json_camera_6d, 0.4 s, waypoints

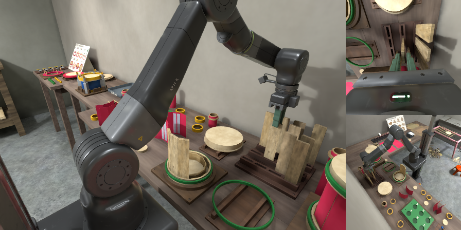R 386 28 738, 2 90 44, 75 -31 59, 17. Base. Camera 1401, -2 -90 -44
{"arm": {"position": [0.386, 0.028, 0.738], "rotation": [-0.662, -0.322, 0.676, 0.749, -0.306, 0.587], "gripper": 0.017}, "base": [0.000, 0.000, 0.000]}

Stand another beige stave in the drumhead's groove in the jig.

{"arm": {"position": [0.386, 0.038, 0.743], "rotation": [-0.663, -0.322, 0.676, 0.749, -0.307, 0.588], "gripper": 0.017}, "base": [0.000, 0.000, 0.000]}
